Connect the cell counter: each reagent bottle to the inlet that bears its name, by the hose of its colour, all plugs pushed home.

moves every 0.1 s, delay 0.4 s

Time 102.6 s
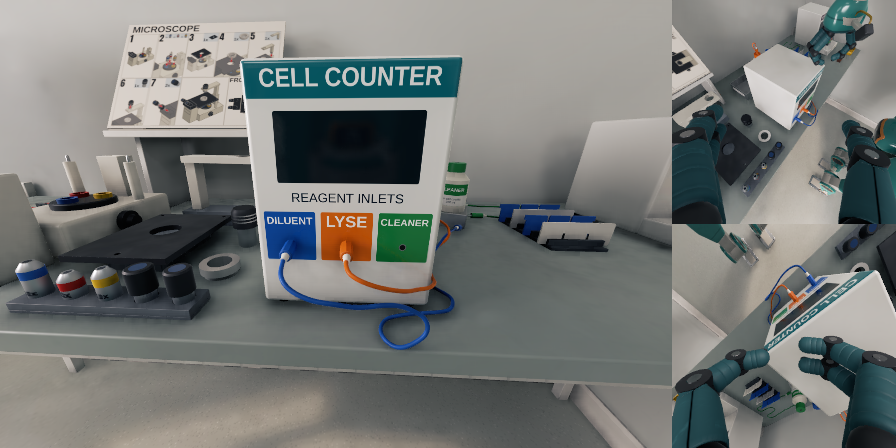C520 R509471311507600504425502566028t500477629i512522631m488522630e577428289 L436445302569557543553500415126t500575645i512426647m488426647e358462236

R500500500
hold
hold
B500498501
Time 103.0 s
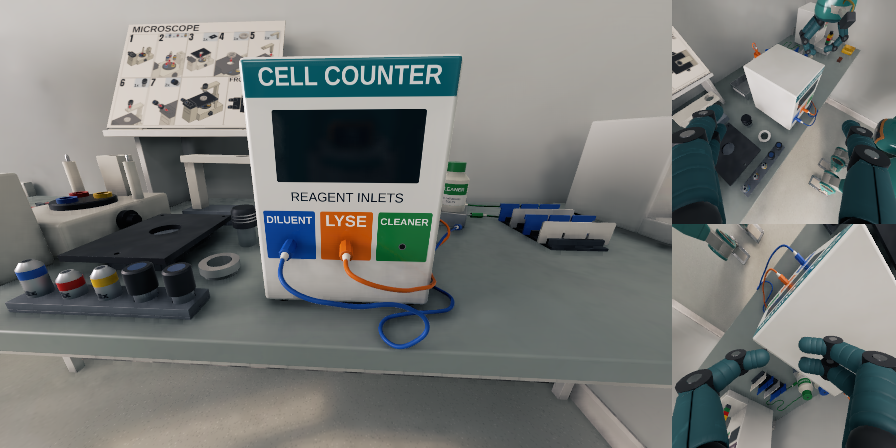C520 R512469318507600506431500573028t500477629i512522631m488522630e577427289 L436445302569557543553500415126t500575645i512426647m488426647e358462236

B501495503
B502492506
B502489509
B503485511
B504482514
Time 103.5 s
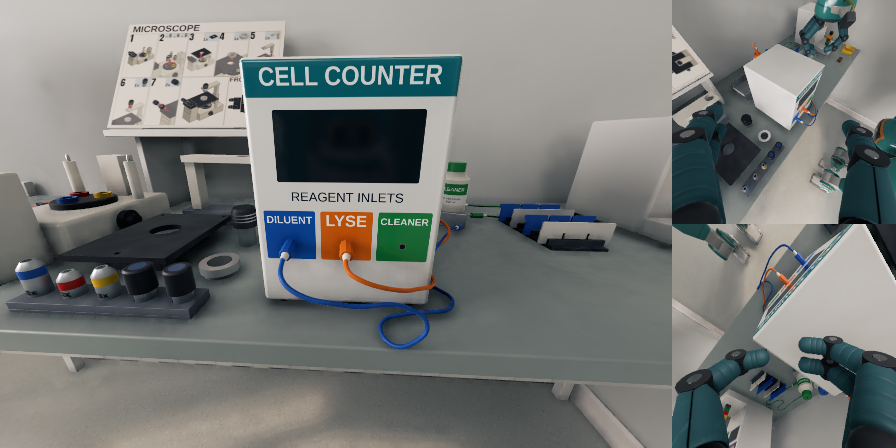C520 R512469318507600507431500573028t500477629i512522631m488522630e577427289 L436445302569557543553500415126t500575645i512426647m488426647e358462236

B505479516
B505477518
B505474519
B506471521
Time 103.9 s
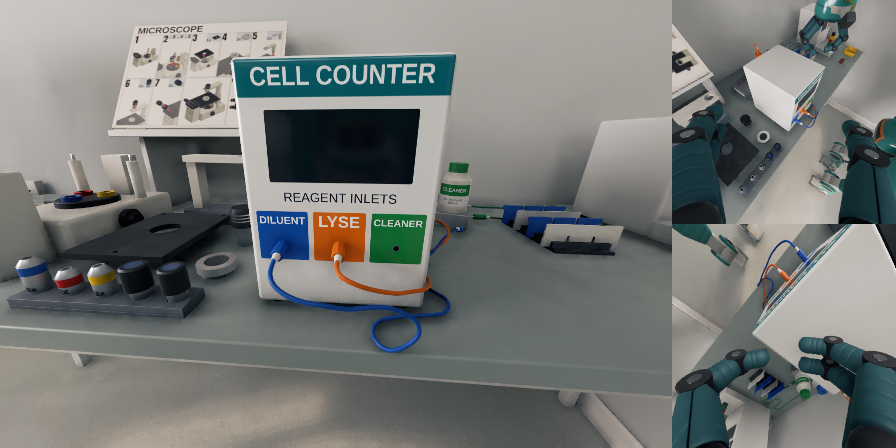C520 R513467318507600507430500572028t500477629i512522631m488522630e578426289 L437444300569557544554500416126t500575645i512426647m488426647e359460234

B507469523
B508467525
B508466526
B508464527
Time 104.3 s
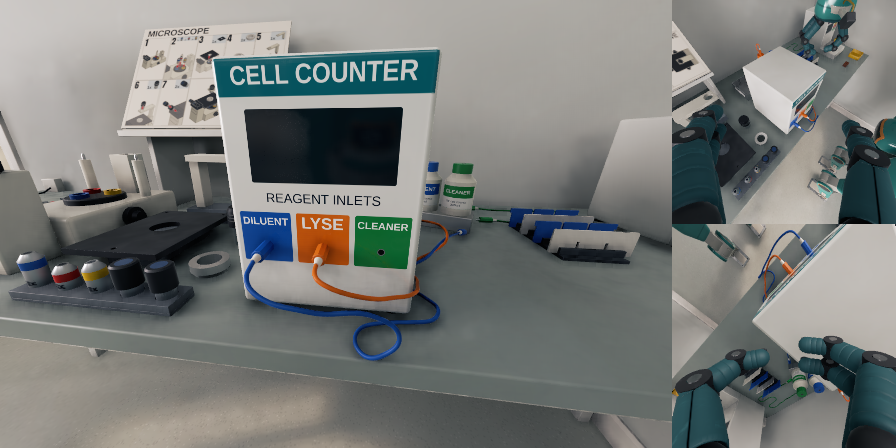C520 R514470317507600507431500572028t500477629i512522631m488522630e579428287 L438446300569557544554500416126t500575645i512426647m488426647e359463234

B508463528
B508462529
B509461530
B509461530
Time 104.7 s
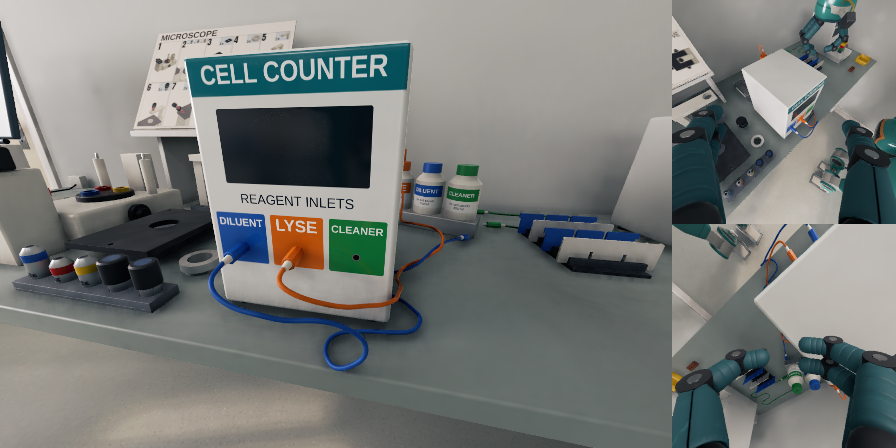C519 R514468316507600507431500573028t500477629i512522631m488522630e578426285 L438444300570557543553500415126t500575645i512426647m488426647e358461235

B509461530
B509461529
B509461529
B508462528
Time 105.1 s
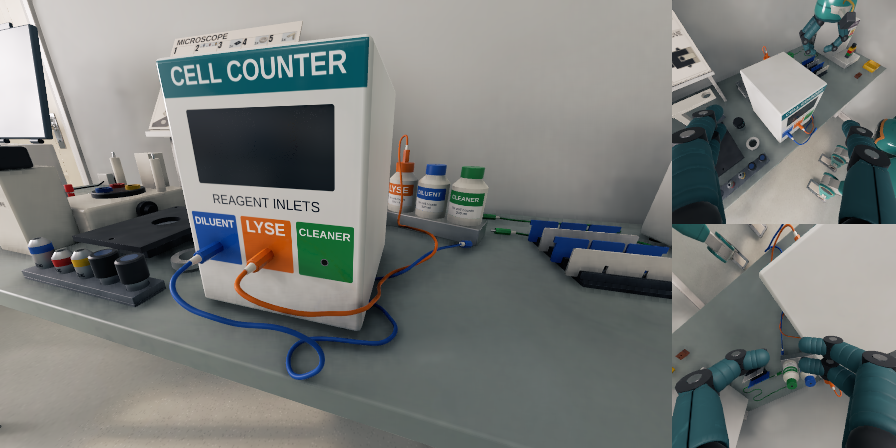C519 R518469320507600507430500571028t500477629i512522631m488522630e583427290 L443445302569557545554500416126t500575645i512426647m488426647e364462236

B508464528
B508465527
B508467525
B507468524
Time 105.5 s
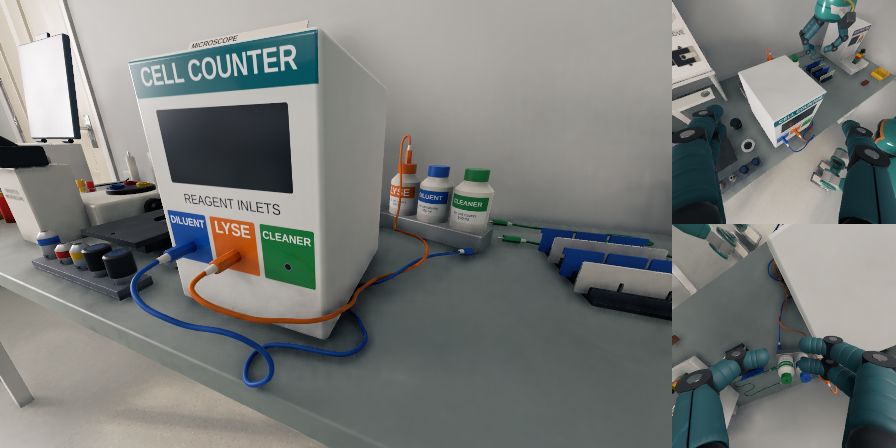C520 R516470318507600507430500572028t500477629i512522631m488522630e580428289 L440446301569557544554500416126t500575645i512426647m488426647e361462235

B506470522
B506473521
B506475519
B505478517
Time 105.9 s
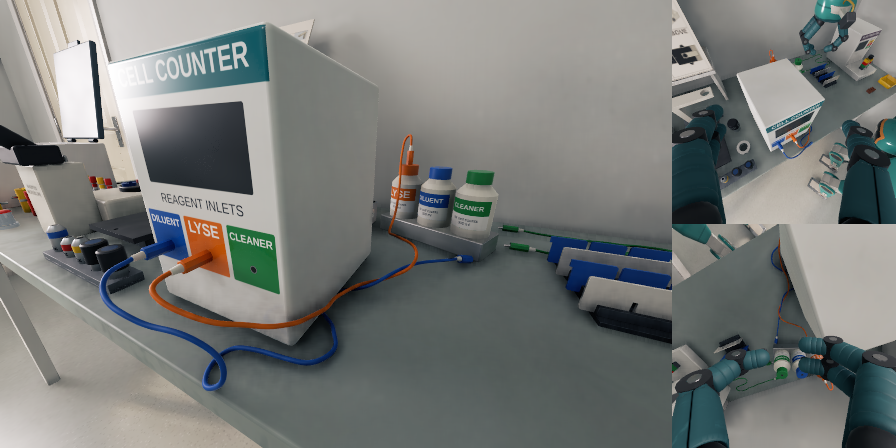C519 R517473319507600507431500572028t500477629i512522631m488522630e582431290 L441449302569557544553500416126t500575645i512426647m488426647e363466236

B504481514
B503484512
B503487510
B502490507
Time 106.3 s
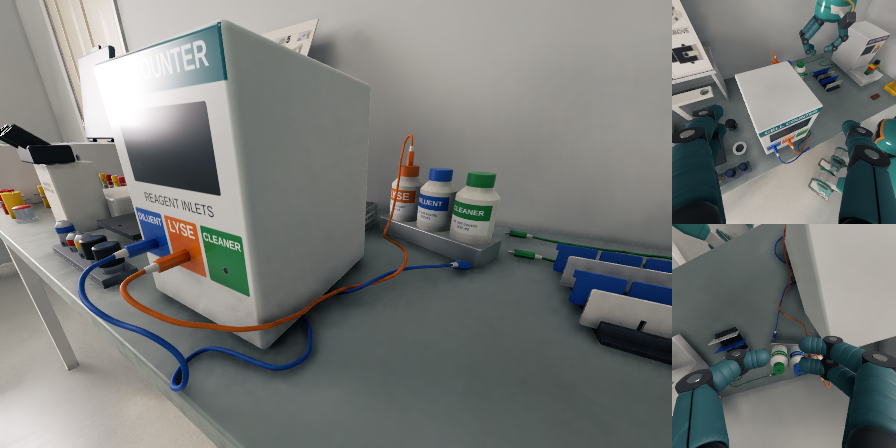C519 R515467318507600507432500573028t500477629i512522631m488522630e579426288 L439444302570557543553500415126t500575645i512426647m488426647e359460237

B501493505
hold
hold
hold
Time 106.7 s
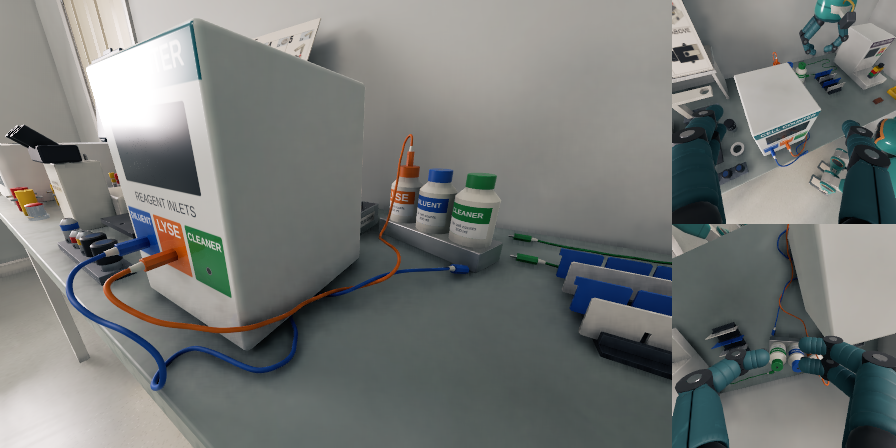C519 R515469317507600507431500573028t500477629i512522631m488522630e580427287 L439445300569557543553500415126t500575645i512426647m488426647e360462235

hold
hold
hold
hold
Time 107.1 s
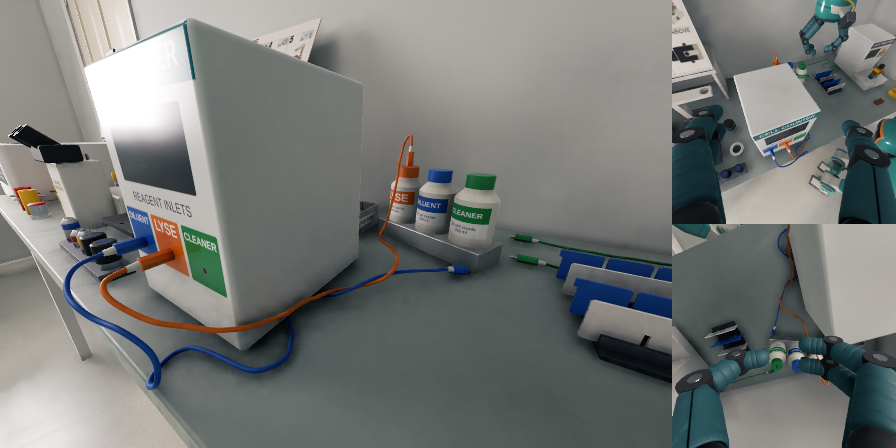C520 R515468314507600507431500573028t500477629i512522631m488522630e580426285 L439444298569557543553500415126t500575645i512426647m488426647e360461232

hold
R504509501500501500500t500498500i500502500m500502500
R508519503
R512529505500502500500t500498500i500502500m500502500
R516535506500503500500
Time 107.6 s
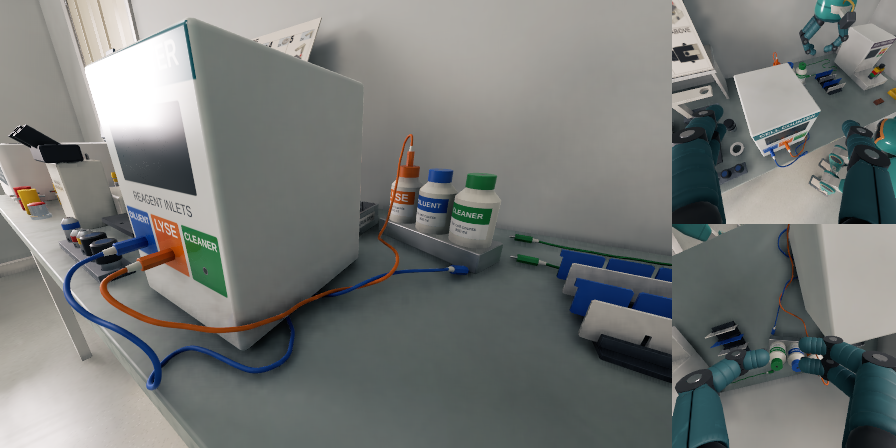C520 R515468314507600507431500573028t500477629i512522631m488522630e580426285 L439444298569557543553500415126t500575645i512426647m488426647e361461232

R518541507500503500500
R519545507500503500500e519519500
R519546507500503500500
R518546507500503500500
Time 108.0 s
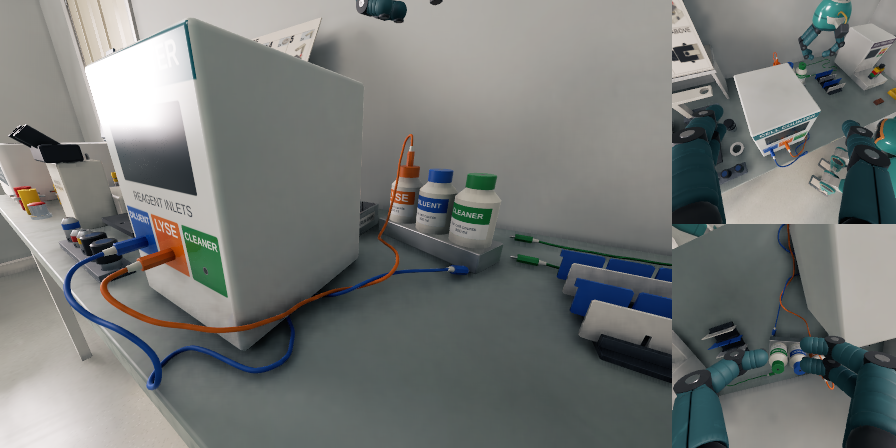C520 R518475316507600507433500574031t500475629i512524631m488524630e584430285 L439444298570557543553500415126t500575645i512426647m488426647e361461232

R518546507500503500500
R519546507500503500500
R519546507500503500500
R519546507500503499500e510520499
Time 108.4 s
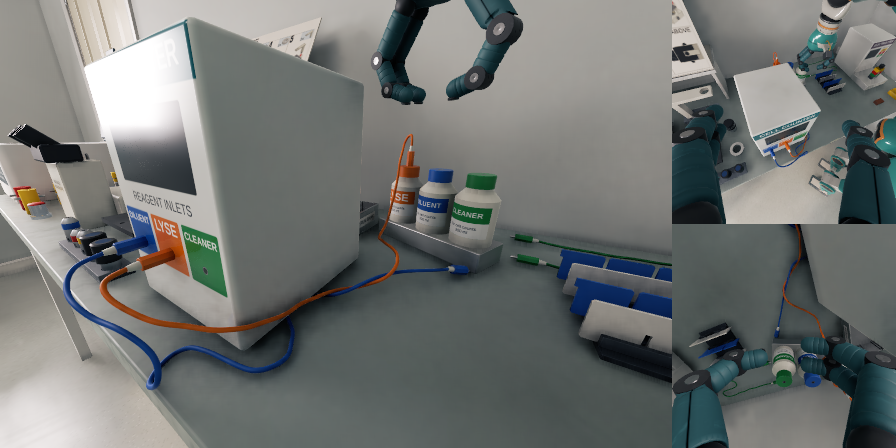C520 R527496319507600506437500577032t500475629i512524631m488524630e593441286 L439444298570557543553500415126t500575645i512426647m488426647e361461232

R519546507500503499500e510519498
R519544508500504500500e509520498
R517541507501504500500e506519499
R514536506501503500500
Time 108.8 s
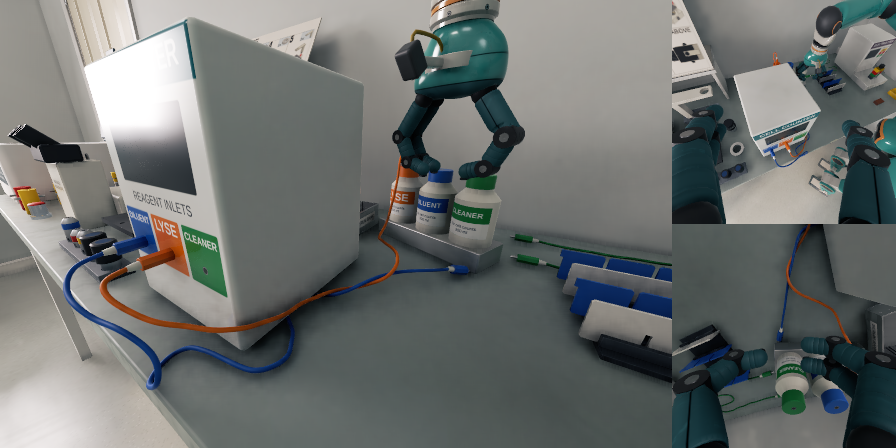C520 R534514321507600505440500580032t500475629i512524631m488524630e598449286 L439444298570557543553500415126t500575645i512426647m488426647e361461232

R510527504501502500500
R506518503500502500500
R502509502
hold
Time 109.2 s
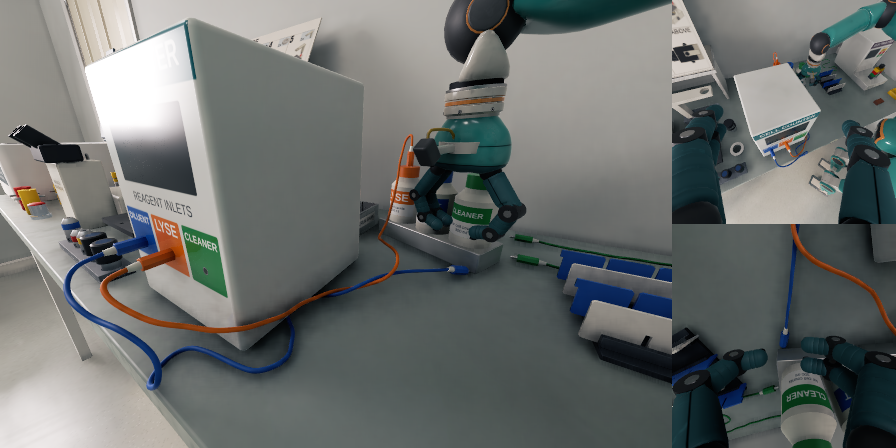C520 R542533324508600505444500583032t500475629i512524631m488524630e601458285 L439444298569557543553500415126t500575645i512426647m488426647e361461232

R500500499
hold
R500500500500501500500t500497500i500502500m500503500
R500502499498504504500
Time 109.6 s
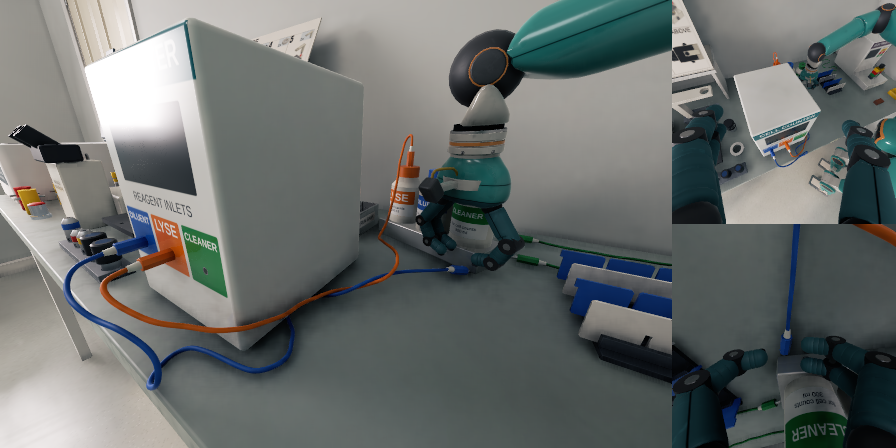C520 R544542326508600505446500584032t500475629i512524631m488524630e602462285 L439444298569557543553500415126t500575645i512426647m488426647e361461232

R500503498496507508500i500502500m500502500
R501504499496509510500
R501505499496508509500
R500505499497506507500
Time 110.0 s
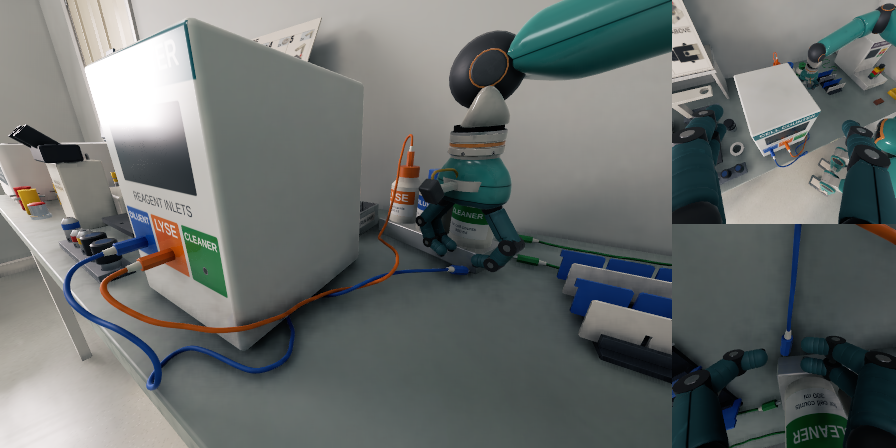C520 R544542325507600504447500585034t500474629i512525631m488525631e602463285 L439444298569557543553500415126t500575645i512426647m488426647e361461232

R500505500498504504500
R500505500
R500505499
R500506499
